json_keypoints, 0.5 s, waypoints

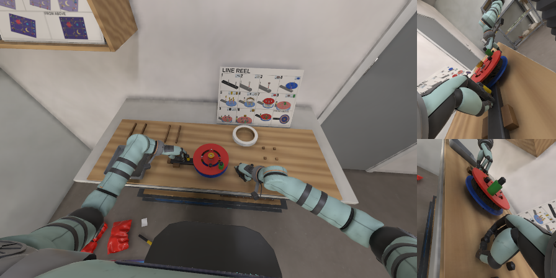R 395 -110 10, 8 7 -99, 73 67 11, 3, tips 16 28 90, 15 50 91, 6 38 53. L 442 162 40, 8 -28 -96, -25 93 -29, 0, tips 12 -40 102, 18 -43 106, 3 -42 104. Base. Camera 93 6 658, 61 6 -79, 8 -100 -1
{"right": {"points": [385.4, -118.6, 129.2, 387.1, -118.0, 8.6, 403.7, -102.8, 11.1], "thumb": [15.5, 28.3, 89.8], "index": [15.2, 49.5, 91.1], "middle": [5.7, 37.8, 53.0]}, "left": {"points": [431.8, 194.9, 154.7, 439.2, 171.0, 36.9, 444.1, 152.5, 42.7], "thumb": [11.9, -39.9, 101.8], "index": [18.2, -43.0, 105.8], "middle": [3.5, -41.6, 103.9]}, "base": [0.0, 0.0, 0.000]}

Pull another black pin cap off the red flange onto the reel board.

{"right": {"points": [387.5, -118.0, 131.1, 386.3, -119.4, 10.3, 406.9, -99.9, 13.2], "thumb": [15.6, 23.6, 89.8], "index": [15.0, 52.5, 90.7], "middle": [5.7, 37.8, 52.9]}, "left": {"points": [432.0, 193.1, 140.3, 437.9, 170.1, 22.2, 442.8, 151.5, 27.8], "thumb": [13.4, -43.8, 100.4], "index": [17.0, -34.8, 102.7], "middle": [3.8, -37.9, 103.2]}}
